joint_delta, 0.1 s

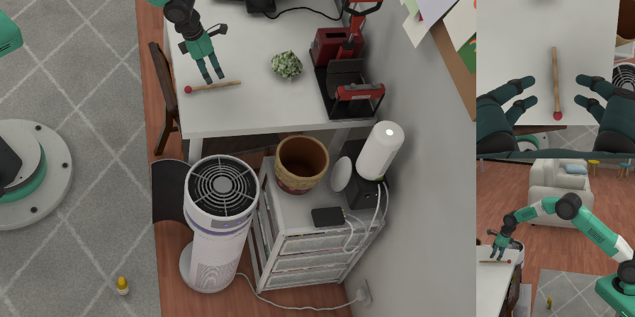R joints 52 50 73 3 34 63, 493 -547 741, 27 -30 -91, -48 -86 14, 60, tips 18 -38 139, 18 38 139, -18 38 138, -18 -38 138. Torso joints 591. Camera -338 -1284 1982, 45 32 -83, 70 -70 11

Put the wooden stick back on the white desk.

R498434628500368496501t500500500i500500500m500500500r500500500
